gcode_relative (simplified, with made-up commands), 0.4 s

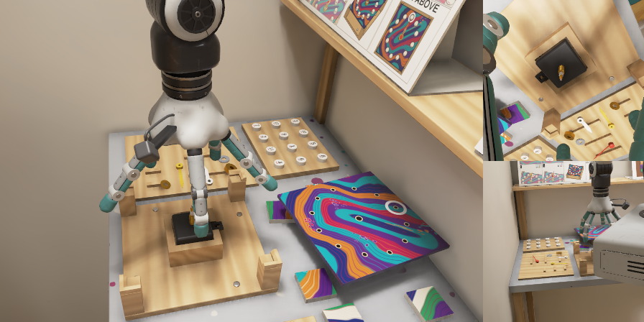R 351 -286 130, 0 0 -100, 82 58 0, 155, tips 0 -86 147, 112 -37 129, 50 69 147, -50 69 147, -109 -35 133. Base. Camera -55 -494 510, 76 25 -59, 35 -94 5

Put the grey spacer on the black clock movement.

G91 G1 X5.1 Y0.8 Z6.6 A0.0 B0.0 C-2.0 S126.5
M100 (thumb) 0.0 9.7 0.2
M100 (middle) -8.4 -10.9 0.4
M100 (ring) 8.5 -10.5 0.4
